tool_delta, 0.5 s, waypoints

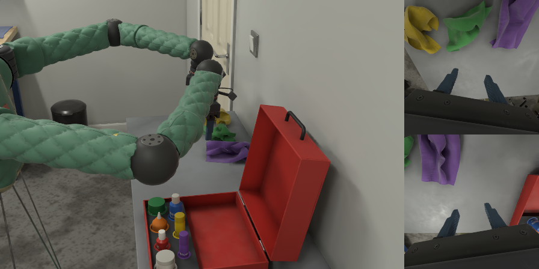R 12 679 1379, -8 100 -4, 41 0 -91, 58. L -18 677 1618, -9 100 2, -19 0 -98, 61. Base. Camera 831, 0 45 90, 100 -1 0

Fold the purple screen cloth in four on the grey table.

R505495500500500499500 L505502502500500499500
